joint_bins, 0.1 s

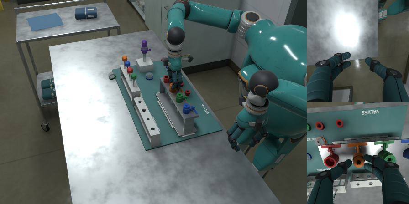R joints 98 60 -69 107 -82 92 159, 450 -142 154, 1 1 -100, 0 100 1, 27, tips 0 -22 145, 12 21 146, -12 22 146. L joints 95 92 -58 111 -70 102 -145, 400 337 251, 1 0 -100, -99 17 -1, 34, tips 0 26 145, 12 -25 147, -12 -25 146. Torso joints 465. Base. Camera 857 822 945, -23 -72 -65, -95 31 0

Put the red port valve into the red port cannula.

130 130 130 130 131 130 129 67 128 127 127 128 129 128 128 129 128 128 128 128 128 128 128 128 69 128 128 128 128 128 128 128 128 128 128 128 128 128
